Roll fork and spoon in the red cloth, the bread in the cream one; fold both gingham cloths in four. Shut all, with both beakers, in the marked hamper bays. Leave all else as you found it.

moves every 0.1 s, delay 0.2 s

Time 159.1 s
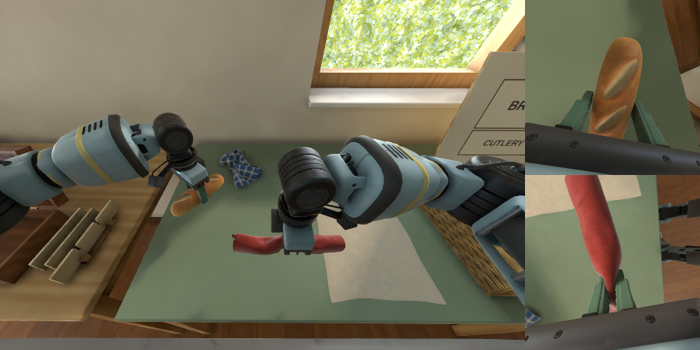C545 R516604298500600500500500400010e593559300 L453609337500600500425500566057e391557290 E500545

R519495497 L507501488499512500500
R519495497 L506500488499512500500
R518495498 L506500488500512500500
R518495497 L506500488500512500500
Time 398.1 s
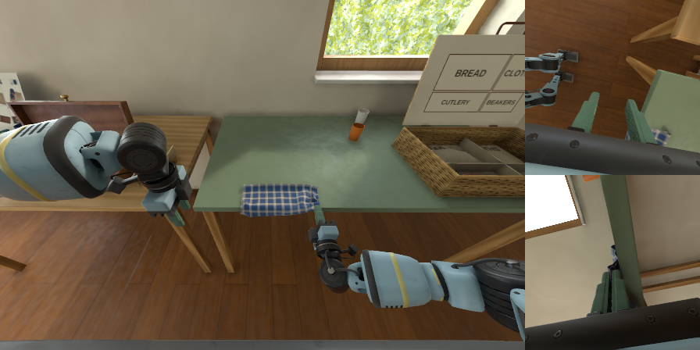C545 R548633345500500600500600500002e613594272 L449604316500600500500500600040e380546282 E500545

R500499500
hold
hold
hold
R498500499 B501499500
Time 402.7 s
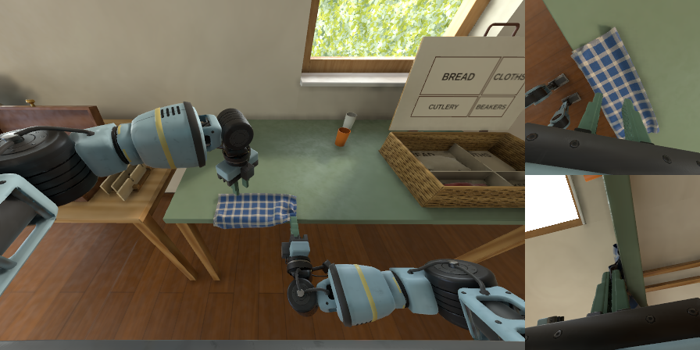C545 R525632333500500600500600500002e598604275 L486608344498600506567497574030e418549303 E500545

L526503519502515500500
L525503519502515501500e534499502
L526503520502515501500
L526502520502515501500
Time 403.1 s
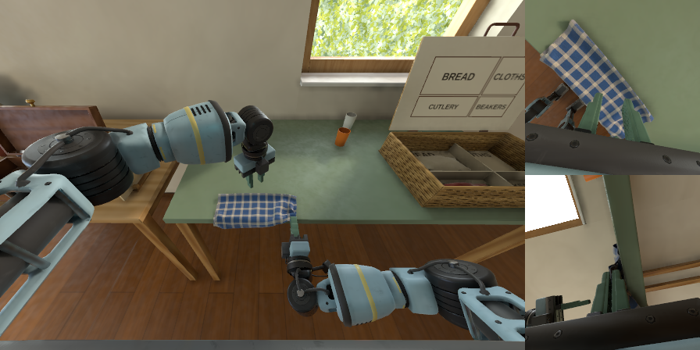C545 R525632333500500600500600500002e598604275 L498610352499600508582496557030e432550305 E500545

L526504518501515501500
L525507512501515501500
L525512505502515501500
L525516499503514501500
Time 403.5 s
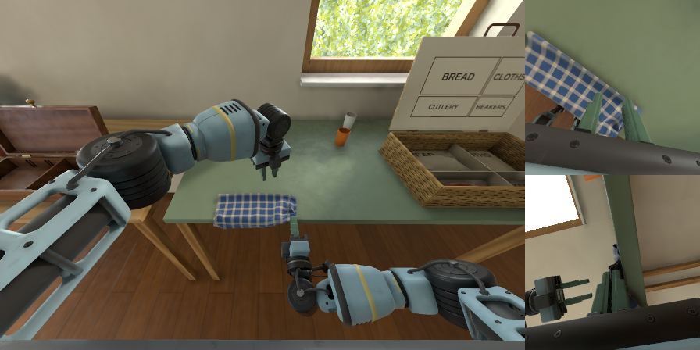C545 R525632333500500600500600500002e598604275 L509611360499600509593497537030e449551304 E500545

L524520493503514502500
L525523490502515502500
L523522491502514502500
L520518492502511501500
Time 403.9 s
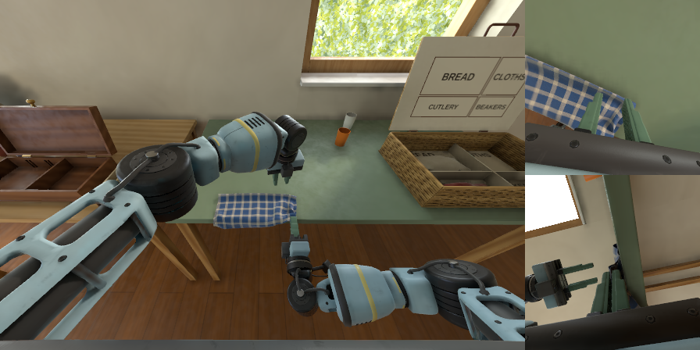C545 R525632333500500600500600500002e598604275 L520619359499599512599499516030e461555302 E500545

L515513494502509501500
L508507497
hold
L499500500
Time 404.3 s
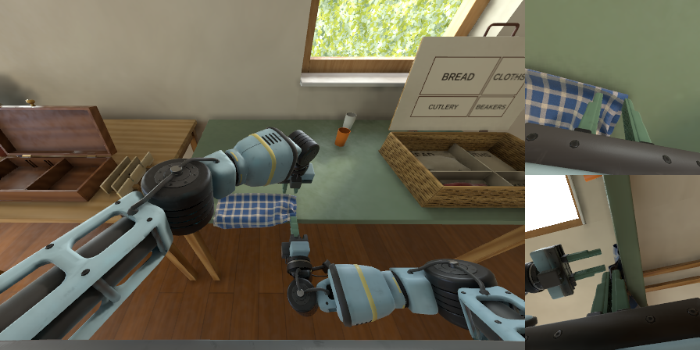C545 R525632333500500600500600500002e598604275 L527626356500599515600500500030e468560299 E500545

hold
hold
L501501500
L502502500
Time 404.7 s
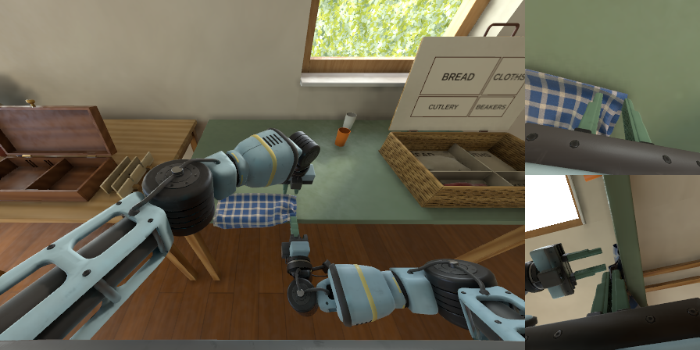C545 R525632333500500600500600500002e598604275 L527626356500599515600500500030e469560298 E500545

L502502499
hold
hold
hold
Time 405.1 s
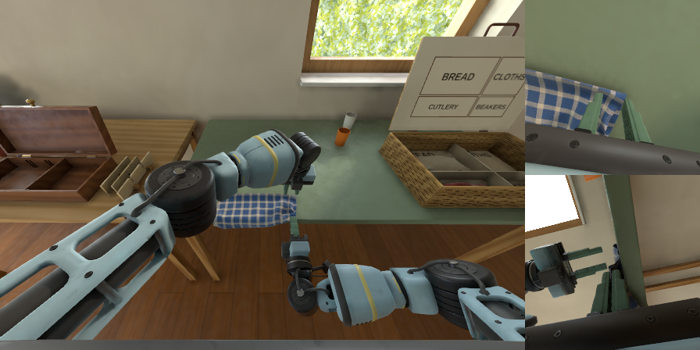C545 R525632333500500600500600500002e598604275 L528627356500599515600500500030e470561298 E500545

hold
L500501500
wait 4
L500502500
L500503501
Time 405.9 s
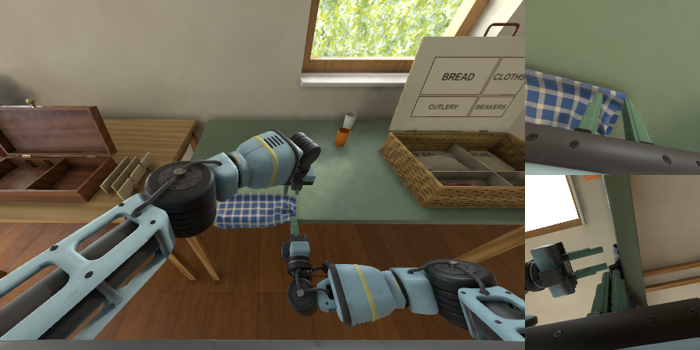C545 R525632333500500600500600500002e598604275 L528627356500599515600500501030e470561298 E500545

L500504501
L501502500500501500493
L501501500
hold
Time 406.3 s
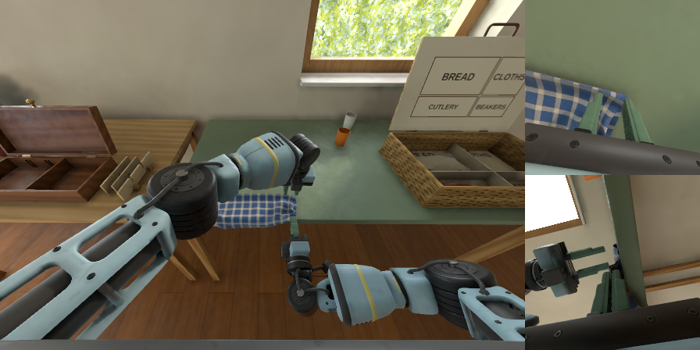C545 R525632333500500600500600500002e598604275 L528628356500599515600500500030e470562298 E500545

L500501500
L500502500500500500493
hold
hold
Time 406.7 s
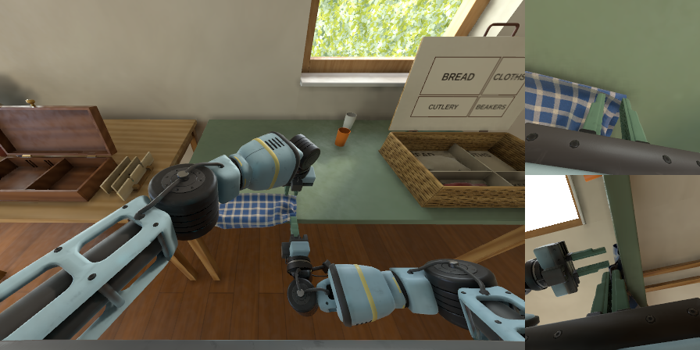C545 R525632333500500600500600500002e598604275 L528629356500599515600500500017e471562297 E500545

L500501500
L500502500500500500494
hold
L500501500
L500502501
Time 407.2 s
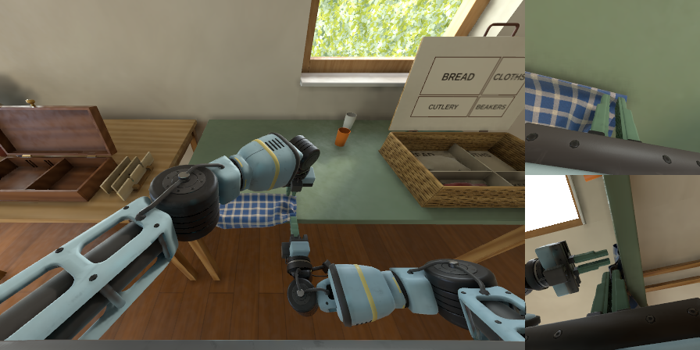C545 R525632333500500600500600500002e598604275 L528629356500599515600500500010e471562297 E500545

L500503501500500500490
hold
hold
L499501500e499506499
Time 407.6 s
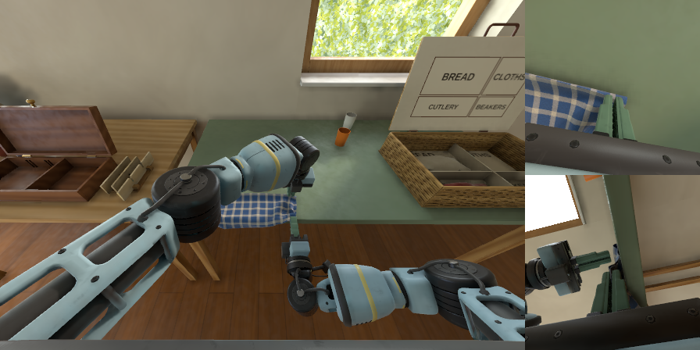C545 R525632333500500600500600500002e598604275 L528630356500599515600500500000e472563297 E500545

L499503500
L500504500
Le501507498
hold
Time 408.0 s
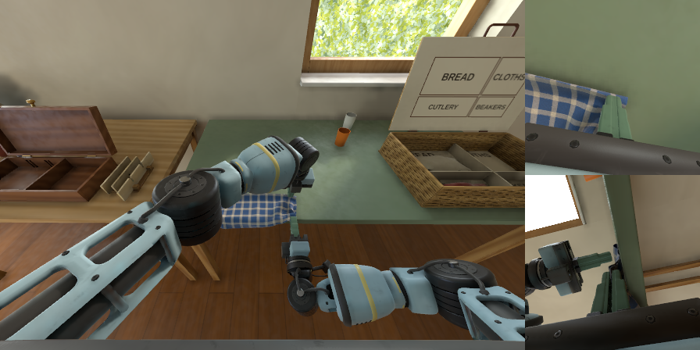C545 R525632333500500600500600500002e598604275 L528631356500599515600500500000e471565297 E500545

hold
hold
L500501500
hold
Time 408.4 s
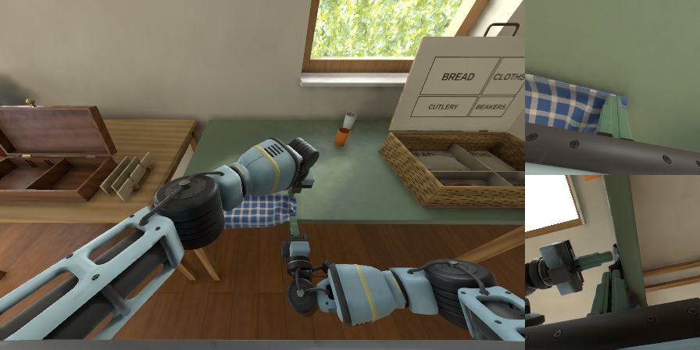C545 R525632333500500600500600500002e598604275 L528631356500599515600500500000e472566296 E500545

hold
R499500499 L499500499 B501499500
R497500497 L497500497 B503497500
R494500495 L494500496 B505494500
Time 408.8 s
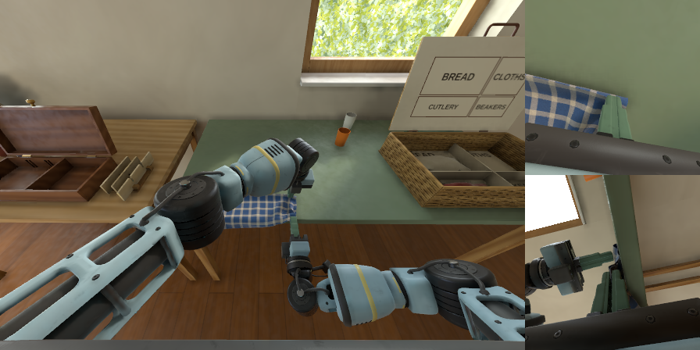C545 R525632333500500600500600500002e598604275 L528631356500599515600500500000e472566296 E500545

R492501494 L492501494 B506492500
R491501493 L491501493 B507490501
R491500493 L490500491 B508489501
R490500493 L491500492 B508490500
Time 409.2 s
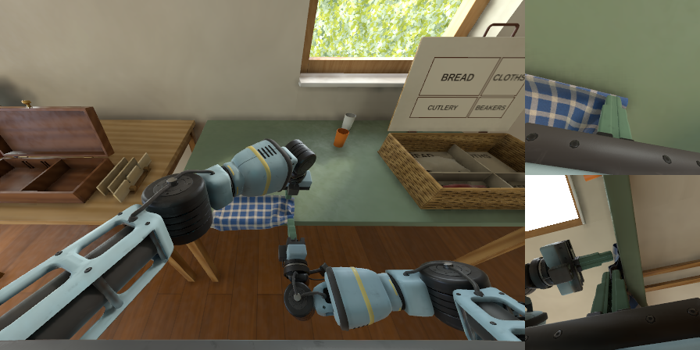C545 R522632330500500600500600500002e595605274 L525631354500599515600500500000e465567298 E500545

R492500494 L492501493 B507491500
R493500494 L493500495 B506493500
R495499496 L495500496 B504495500
R498500498
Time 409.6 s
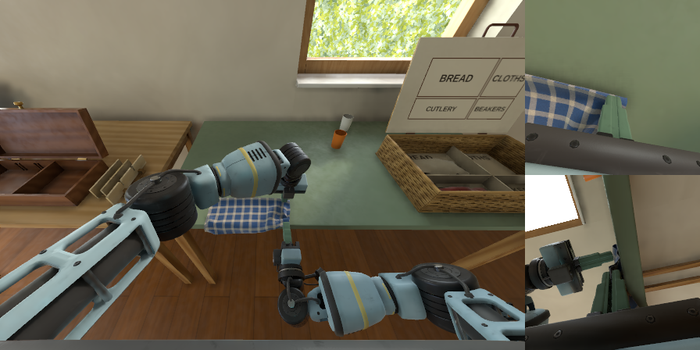C545 R519632327500500600500600500002e592607274 L521631351500599515600500500000e457569300 E500545

hold
L500499500
hold
hold
